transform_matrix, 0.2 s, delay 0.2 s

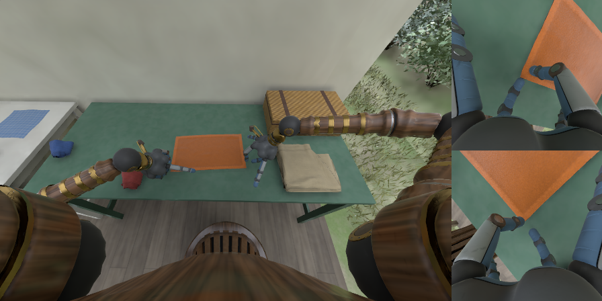R 510 -129 859, -1 42 -91, 2 -91 -42, 20, tips 0 -20 179, 146 0 158, 0 20 179, -144 0 159. L 475 305 858, 41 -9 -91, 88 -19 42, 22, tips 0 21 179, 143 0 160, 0 -21 179, -146 0 157. Base. Head 0 56. Camera 105 1 1552, 56 0 -83, 1 -100 0
right matrix: 1.000 0.025 -0.011 0.510 0.027 -0.907 0.420 -0.129 0.001 -0.421 -0.907 0.859; gripper: 0.020; thumb: 0.000 -0.020 0.179; index: 0.146 0.000 0.158; middle: 0.000 0.020 0.179; ring: -0.144 0.000 0.159
left matrix: 0.215 0.885 0.414 0.475 0.977 -0.193 -0.093 0.305 -0.002 0.424 -0.906 0.858; gripper: 0.022; thumb: 0.000 0.021 0.179; index: 0.143 0.000 0.160; middle: 0.000 -0.021 0.179; ring: -0.146 0.000 0.157
base: 0.000 0.000 0.000
head: 0.005 0.979

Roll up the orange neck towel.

right matrix: 0.970 0.232 -0.078 0.510 0.245 -0.913 0.327 -0.149 0.004 -0.336 -0.942 0.909; index: 0.145 0.000 0.158; ring: -0.146 0.000 0.158
left matrix: -0.035 0.947 0.321 0.480 0.999 0.034 0.009 0.305 -0.002 0.321 -0.947 0.896; gripper: 0.044; thumb: 0.000 0.032 0.179; index: 0.147 0.000 0.156; middle: 0.000 -0.031 0.179
